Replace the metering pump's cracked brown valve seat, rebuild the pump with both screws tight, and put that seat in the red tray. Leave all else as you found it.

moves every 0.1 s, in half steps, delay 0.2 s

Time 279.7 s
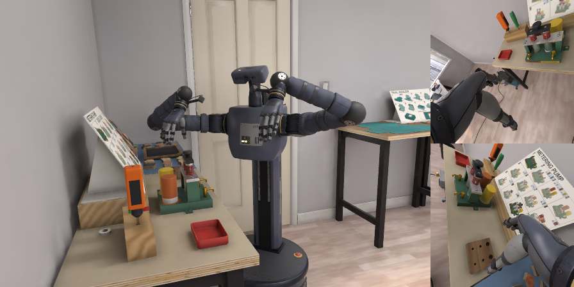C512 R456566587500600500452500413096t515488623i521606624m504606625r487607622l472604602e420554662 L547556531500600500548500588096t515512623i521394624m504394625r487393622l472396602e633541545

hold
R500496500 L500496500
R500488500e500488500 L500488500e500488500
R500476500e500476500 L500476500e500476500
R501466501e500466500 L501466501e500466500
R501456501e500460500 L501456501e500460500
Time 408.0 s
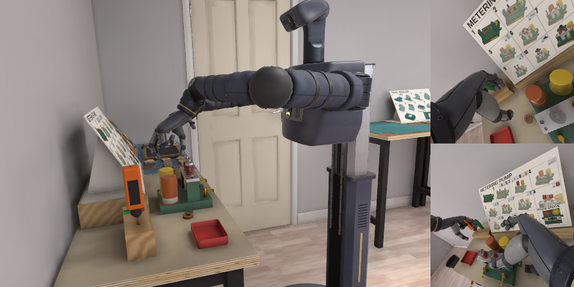C512 R465547548521542412403500477085t515496625i524597626m506597625r490540566l479539560e535528653 L461557481500600500597500524057t515489625i524417626m506417626r490459566l478461560e529509420

L469470412500496500500t500503500i500499500m500500501r500501500e528488472
L469470412r500500501l501500501e523488478
L469470412m500498500r500500501e520492481
L470472411500498500500t500502500e516492485
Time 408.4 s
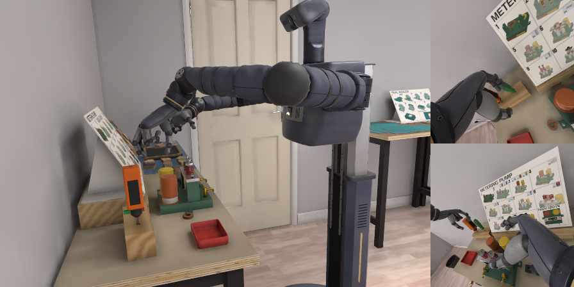C512 R465547548521542412403500477085t515496625i524597626m506597625r490540566l479539560e535528653 L454550461500600500597500526052t515486625i524419626m506419626r490460565l478461559e536508412

L469478412500496500500
L469490412
L477506433499498501500
L490520469
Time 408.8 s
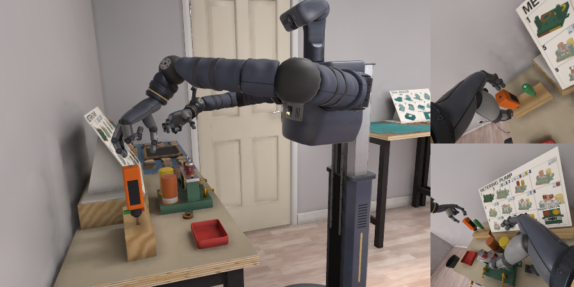C512 R465547548521542412403500477085t515496625i524597626m506597625r490540566l479539560e535528653 L447545442500600501596499528056t515489625i524418626m506417625r490460566l479461560e540506408

L498520496
L500512503
hold
hold
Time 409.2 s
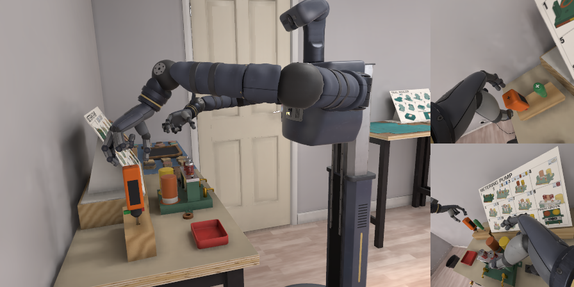C512 R465547548521542412403500477085t515496625i524597626m506597625r490540566l479539560e535528653 L445548435500600500596500528056t515489625i524418626m506417625r490460566l479461560e541508407

hold
L497510503500498500500
L496520507500496500500
L497530506500496500500
L499534501t500499500
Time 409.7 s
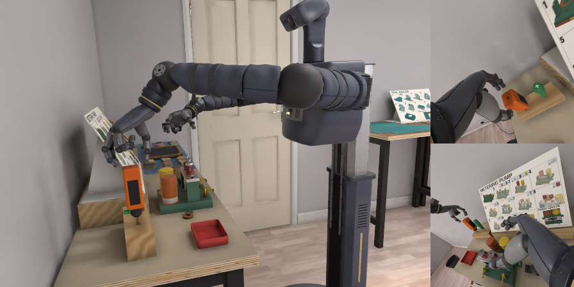C512 R465547548521542412403500477085t515496625i524597626m506597625r490540566l479539560e535527653 L444549436500600500596500529056t515489625i524418626m506417625r490460566l479461560e541509407

L500536500t500492499i500504499m500504499r500500499l500500499e501510499
L501536499t500497500i500503500m500503500r499500500l500501500e501506499
L501524499t500496500i500505500m500505500r499500500l500501500e501506499
L500512500t500496500i500505500m500504500r500500501l500500501e501508499
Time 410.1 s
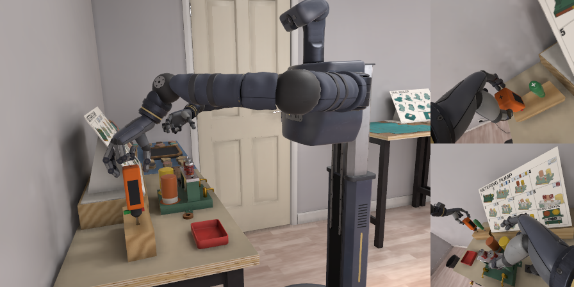C512 R465547548521542412403500477085t515496625i524597626m506597625r490540566l479539560e535528653 L444557437500600500595500531053t515487624i524419625m506418625r490460566l479461559e540512408

Lt500496500i500505500m500505500r501500500
Lt500496500i500505500m500505500
Lt500496500i500505500m500504500
Lt500501500i500499500m500501500
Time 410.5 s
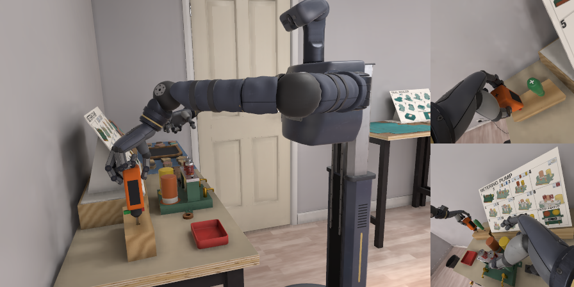C512 R465547548521542412403500477085t515496625i524597626m506597625r490540566l479539560e535527653 L444560436500600500595500531041t515481624i524425625m506424625r490460566l479461560e540513407

Lt500489498i499504499m500504499r500500499l500500498
Lt501477495i499510498m500509497r500500497
Lt503470491i499515496m500514495l501500497
Lr500500497
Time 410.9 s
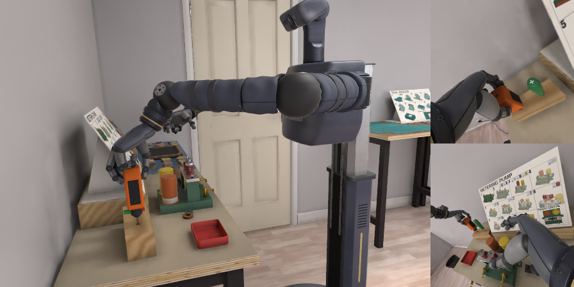C512 R465547548521542412403500477085t515496625i524597626m506597625r490540566l479539560e535527653 L444560436500600500595500531038t515480624i523427625m506427625r490460565l479461559e540513407

Lt503471491i498516496m499515495r500500497l501499497
hold
Lr500500497l500500498
Ll500500498
L500496500r499500497l500500498
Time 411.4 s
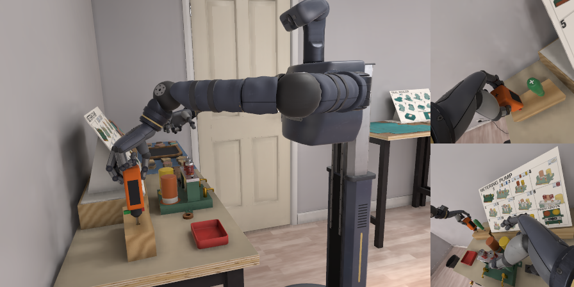C512 R465547548521542412403500477085t515496625i524597626m506597625r490540566l479539560e535527653 L444560437500600500595500531036t515478624i523427625m506427625r491460561l479460555e540513408

L500474500
L500448500r500499498l500499498
L500434500500500500500
L501432501
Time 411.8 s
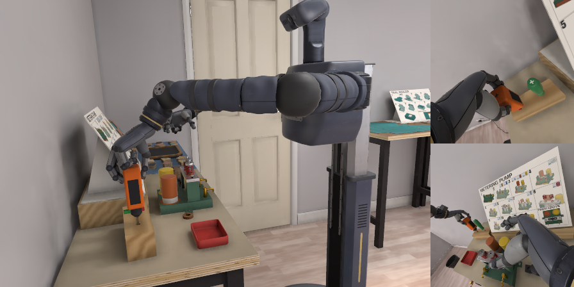C512 R465547548521542412403500477085t515496625i524597626m506597625r490540566l479539560e535527653 L444559436500600500595500531036t515478624i523427625m505427625r490460558l479460553e540512408

L501434501t502471491r499499499l500499499
L503438506e499468507
L509438532e494464513
L517440561500502500500r500498499e491468516
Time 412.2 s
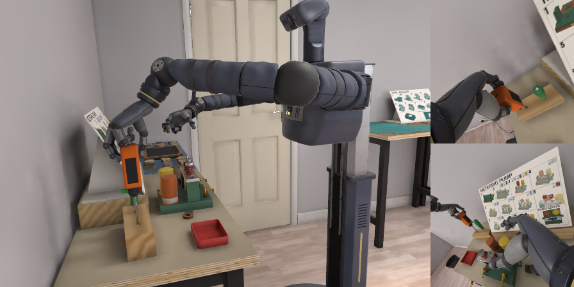C512 R465547548521542412403500477085t515496625i524597626m506597625r490540566l479539560e535527653 L444545437500600500595500531036t515478624i523427625m505427625r490459557l478459551e540507409

L521446581e487472520
L524456589500502500500e483474525
L524462592e482472529
L524464589500502500500e478474534
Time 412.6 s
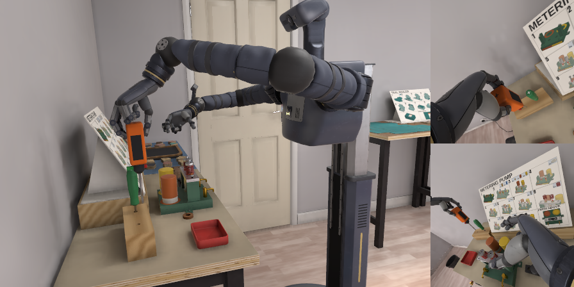C512 R465547548521542412403500477085t515496625i524597626m506597625r490540566l479539560e535528653 L447532448500600500595500530036t515478624i523427625m505427625r490457556l478458551e538500412

L524464589e478474536
L523464591501502501500e476472541
L524464592e478470545
L524462592500502500500e477472549
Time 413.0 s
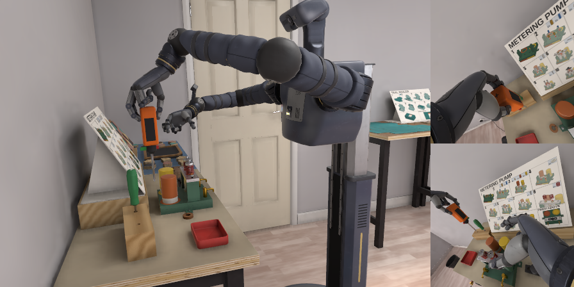C512 R465547548521542412403500477085t515496625i524597626m506597625r490540566l479539560e535528653 L452525468500600500596500529036t515478624i523427625m505427625r490457556l478458551e533494419

L524462589501502499500e478470553
L524464589501502499500e481470556
L525468591500502500500e480472560
L524472592501504501500e482474562
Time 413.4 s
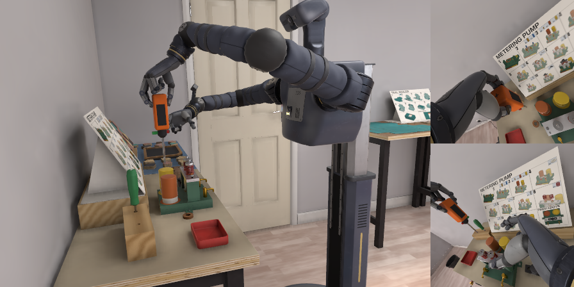C512 R465547548521542412403500477085t515496625i524597626m506597625r490540566l479539560e535528653 L457517488499600501596500527036t515478624i523427625m505427625r490457556l478458551e528488430

L524486592
L526502594500502500500
L524524589500502500500
L521544581
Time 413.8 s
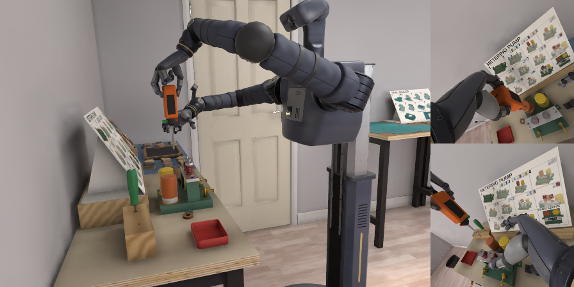C512 R465547548521542412403500477085t515496625i524597626m506597625r490540566l479539560e535528653 L463512509499600502597501525036t515478624i523427625m505427625r490457556l478458551e524483444

L517562570501502501500
L514566556e485522535
L510554531e491516519
L505532510
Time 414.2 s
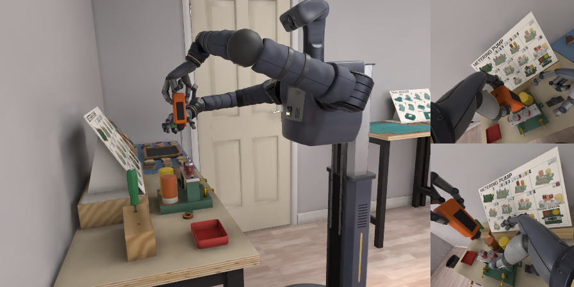C512 R465547548521542412403500477085t515496625i524597626m506597625r490540566l479539560e535528653 L467521527499600502597501524036t515478624i523427625m505427625r490457556l478458551e519485456

L503514497
L503504497
hold
hold
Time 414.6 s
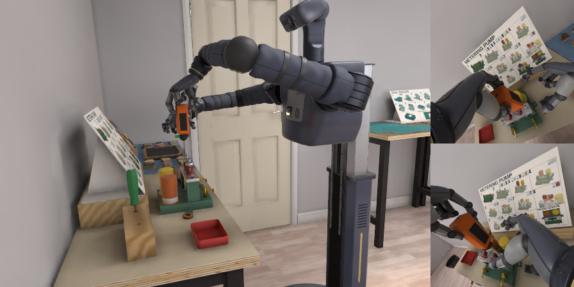C512 R465547548521542412403500477085t515496625i524597626m506597625r490540566l479539560e535528653 L469530531498600502597501524036t515478624i523427625m505427625r490457556l478458551e518488459

hold
hold
hold
L501496499t501471491
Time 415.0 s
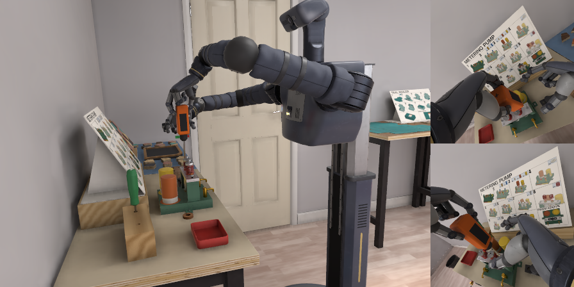C512 R465547548521542412403500477085t515496625i524597626m506597625r490540566l479539560e535528653 L469530531498600502597501524036t515478624i523427625m505427625r490457556l478458551e518488459

hold
L501496499
hold
hold
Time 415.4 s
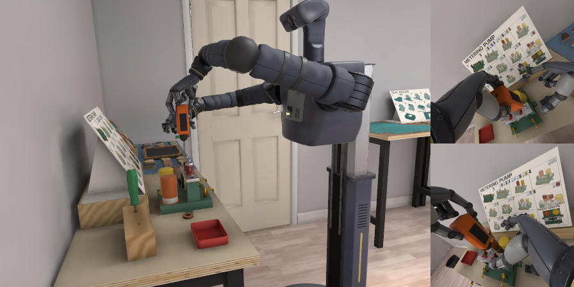C512 R465547548521542412403500477085t515496625i524597626m506597625r490540566l479539560e535528653 L469530531498600502597501524036t514478624i523428625m505427625r490457556l478458551e518488459

hold
Rt500498500i499503500m500502500r500499505l500500501
Rt500495499i498506499m499505500r499502525l501497513
Rt500493499i498507499m498508500r497527549l499509537
Rt500493499i498506499m498507500r496554548l495542546
Rr498562526l491561528
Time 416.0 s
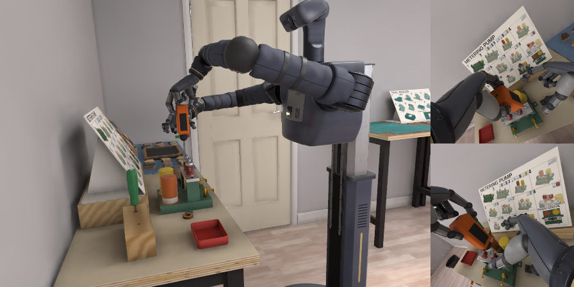C512 R465547548521542412403500477090t515494624i523600625m506599625r490538576l479537564e535528653 L469530531498600502597501524036t514478624i523428625m505427625r490457556l478458551e518488459

Rm500502500r500539505l494553503
Rm500501500r501518498l499523495
Rl501509496
R503500497t500509501i500495501m500495500r500497499l500498501
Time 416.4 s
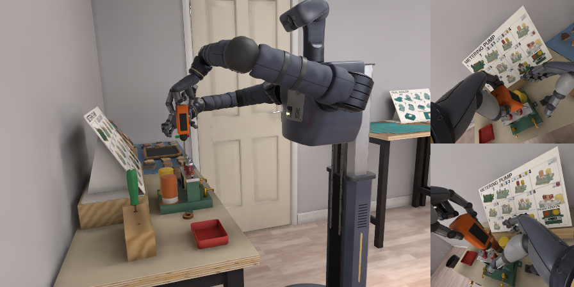C512 R465547548521542412403500477096t515488623i521605624m504606625r487601623l472594607e535528653 L469530531498600502597501524036t514478624i523428625m505427625r490457556l478458551e518488459

R505502491
R508504488i500496500m500495500r500495500
R508504485i500501499m500495500r500495500
R508504485
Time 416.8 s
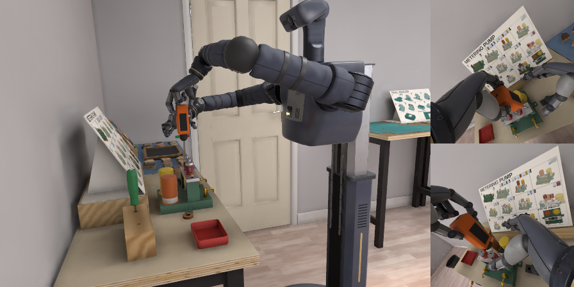C512 R465547547521542412403500477090t515495624i521598626m504602625r487602621l472599605e535528653 L469530531498600502597501524036t514478624i523428625m505427625r490457556l478458551e518488459

R506504487
R509510478m500499500
R511518464
R512522454t500503501i500507498m500499500
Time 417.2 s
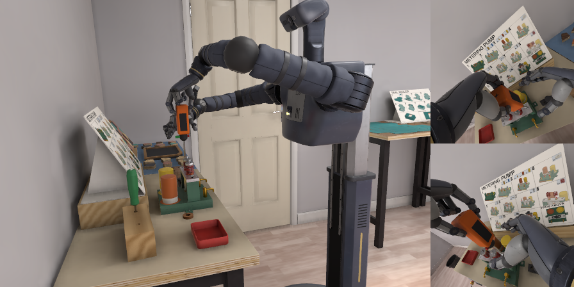C512 R467549544521542412403500477085t515497624i521595627m504598625r487597621l472598605e534529652 L469530531498600502597501524036t514478624i523428625m505427625r490457556l478458551e518488459

R513522450t500500501i501504498
R517516461t500499500i501503498
R521508486i500502498
R524502503i500504498
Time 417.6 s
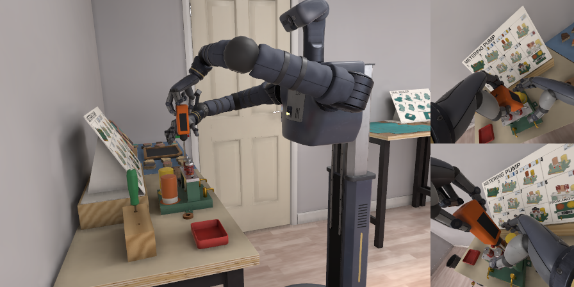C512 R469553535521542412403500477084t515498625i521597627m504597625r487597621l472598605e528532649 L469530531498600502597501524036t514478624i523428625m505427625r490457556l478458551e518488459

R526500507i500503498 L501496501
R521498503i500502498
R510498501i500502497 Lt504470491i499515497m500515495
R494500497i501502497
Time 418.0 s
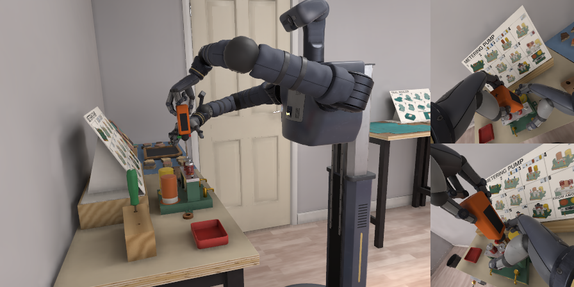C512 R474554534521542412403500477086t515497624i521598627m504597625r487597621l472598605e530532650 L469530531499600502597500524036t513479624i523428625m505427625r490457556l478458551e518488459

R474500493i501504496
R468494503i501500499
R474484528i500497501
R484478547i500496502
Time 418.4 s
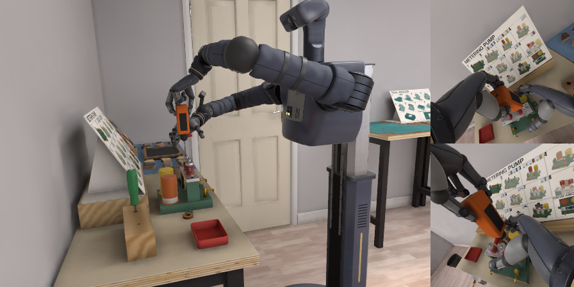C512 R472554533521542412403500477087t515496624i521600624m504597625r487597621l472598605e529532649 L469530531499600502597501524036t514479624i524428625m506427625r490457556l478458551e518488459

R488474552i500497502 Lt505470491
R492480539
R496490516
hold
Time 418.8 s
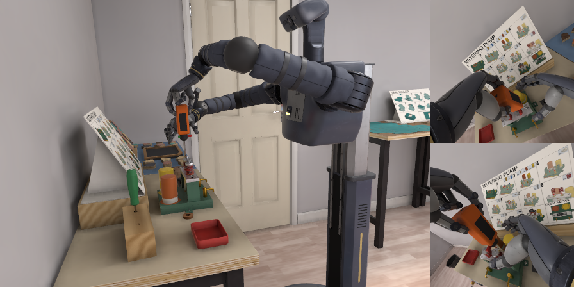C512 R468550542521542412403500477086t515497624i521598625m504597625r487597621l472598605e532529651 L469530531498600502597501524036t514479624i524428625m506427625r490457556l478458551e518488459

hold
hold
L503496500500514500500
L501496501500526500500
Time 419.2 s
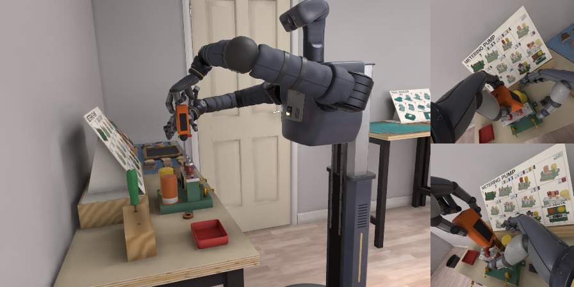C512 R467549544521542412403500477085t515497624i521596626m504597625r487597621l472598605e533529652 L469530531499600502597501524036t516479624i524428626m506428625r490457556l478458551e518488459

L501498499500530500500
L501498499500532500500
L500496500500532500500
L501496501500530500500
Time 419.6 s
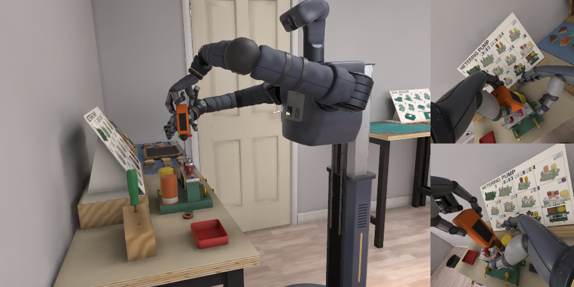C512 R467549544521542412403500477085t515497624i521596626m504597625r487597621l472598605e533529652 L469530531499600502600501508036t516479624i524428626m506428625r490457556l478458551e518490455

L503496503499530501500
L503496500500528500500
L501498499500516500500
L501500499500506500500
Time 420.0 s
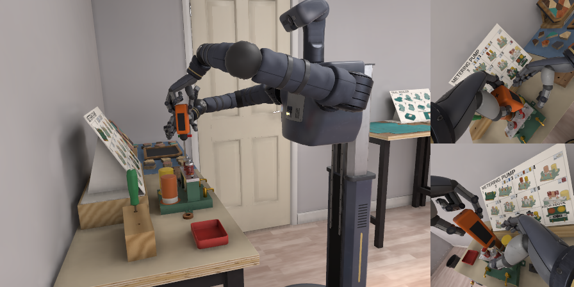C512 R467549544521542412403500477085t515497624i521596626m504597625r487597621l472598605e533529652 L469530532499600501599501484036t516479624i524428626m506428625r490457556l478458551e518493450

hold
hold
hold
hold
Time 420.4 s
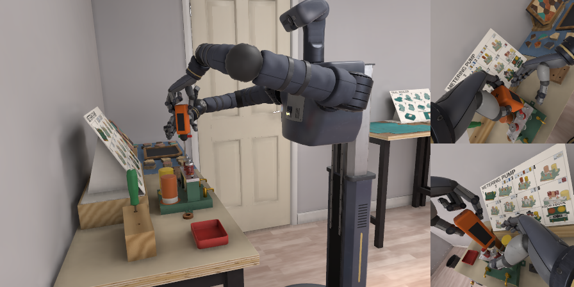C512 R467549544521542412403500477085t515497624i521596626m504597625r487597621l472598605e533529652 L469530531499600501597501476036t516479624i524428626m506428625r490457556l478458551e518494448

L500498500
L499506501
L499514504
L499518504
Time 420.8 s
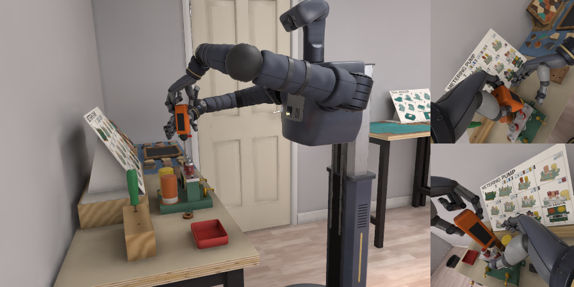C512 R467549544521542412403500477085t515497624i521596626m504597625r487597621l472598605e533529652 L469530531499600501597501477036t516479624i524428626m506428625r490457556l478458551e518494448

L501518501
L503520497
L501524496
L500520494t501470491m500513496
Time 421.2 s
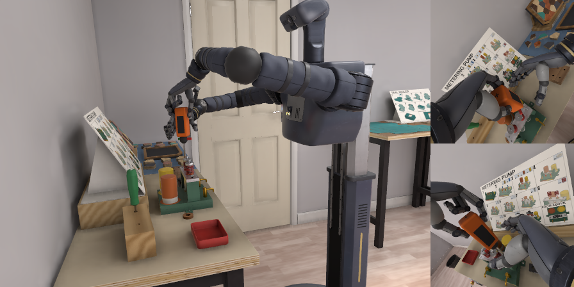C512 R467549544521542412403500477085t515497624i521596626m504597625r487597621l472598605e533529652 L469533532499600502597502477036t516479624i524428625m506428625r490457556l478458551e518496449

R494502500 L498518496
hold
hold
hold
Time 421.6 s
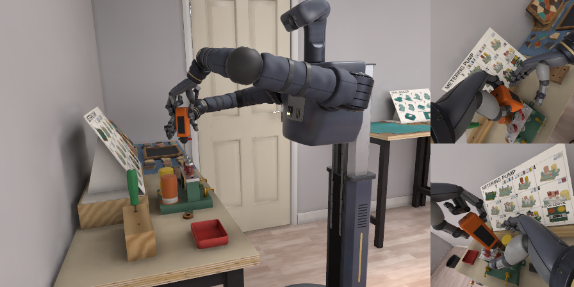C512 R467549544521542412403500477085t515497624i521596626m504597625r487597621l472598605e533529652 L469533532498600502597502477036t516479624i524428625m506428625r490457556l478458551e518496448

hold
L498516496
hold
L498516496
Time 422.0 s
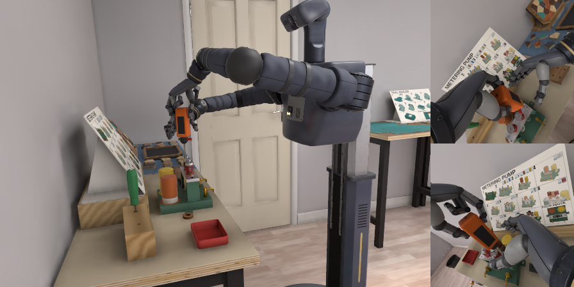C512 R467549544521542412403500477085t515497624i521596626m504597625r487597621l472598605e533529652 L469533532498600502597502477036t515479624i524428625m506428625r490457556l478458551e518496448

L497518494
L498516493
L503516494
L504516498
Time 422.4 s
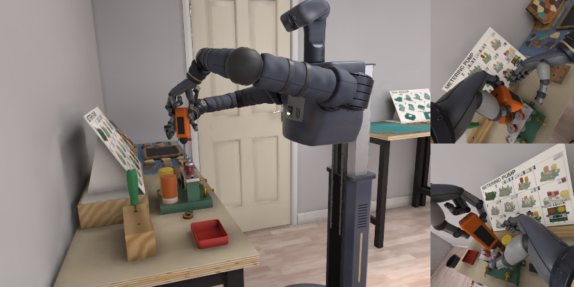C512 R467549544521542412403500477085t515497624i521596626m504597625r487597621l472598605e533529652 L469533531498600502597502477036t515479624i524428625m506428625r490457556l478458551e518496448

L504518501
L502518504
L500518506
L497518503
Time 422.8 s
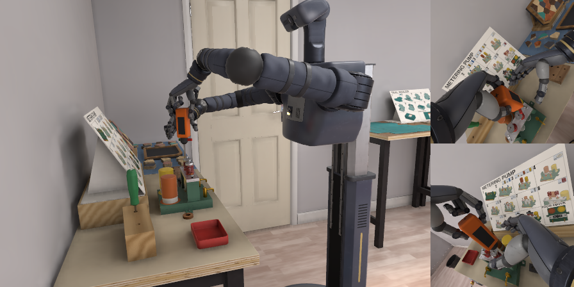C512 R467549544521542412403500477085t515497624i521596626m504597625r487597621l472598605e533529652 L469533531498600502597502477036t515479624i524428625m506428625r490457556l478458551e518496447

L494518500
L494518497
L496516496
L496518496
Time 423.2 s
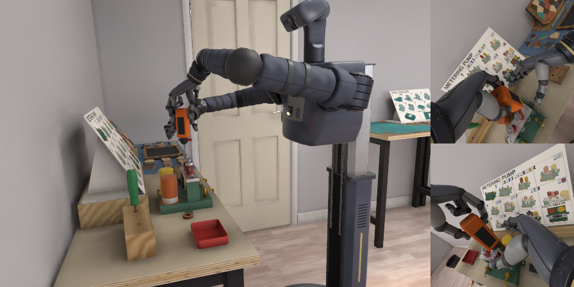C512 R467549544521542412403500477085t515497624i521596626m504597625r487597621l472598605e533529652 L469534532498600502597502477036t515479624i524428625m506428625r490457556l478458551e518497448

L495518493
L500518494
L503518497
L504518498
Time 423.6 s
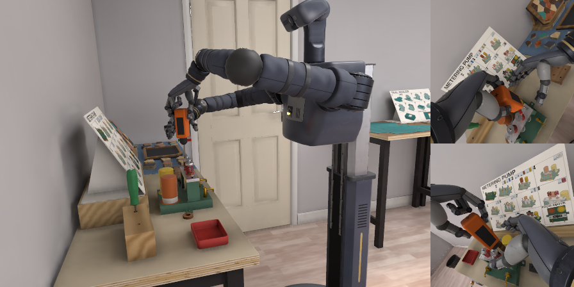C512 R467549544521542412403500477085t515497624i521596626m504597625r487597621l472598605e533529652 L468534532499600502597502477036t515479624i524428625m506428625r490457556l478458551e518497448

hold
hold
hold
hold
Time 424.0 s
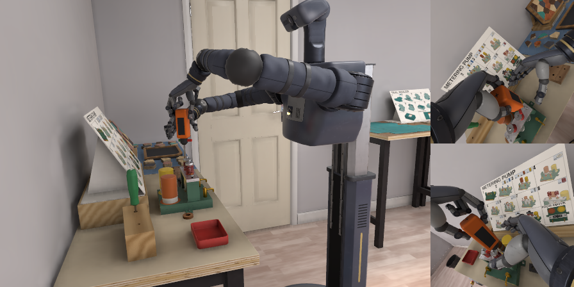C512 R467549544521542412403500477085t515497624i521596626m504597625r487597621l472598605e533529652 L469534532498600502597502477036t515479624i524428625m506428625r490457556l478458551e518497448

L499518499
L499518499
hold
hold
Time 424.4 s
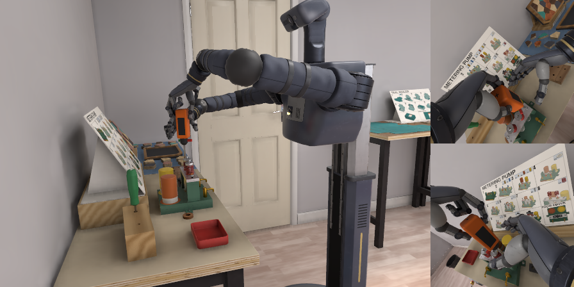C512 R467549544521542412403500477085t515497624i521596626m504597625r487597621l472598605e533529652 L469534532498600502597502477036t517479624i524428625m506428625r490457556l478458551e518497448

Lt496470490i499516496m500511497
hold
L500518500t490470491i500517496m500508498
Lt486470491
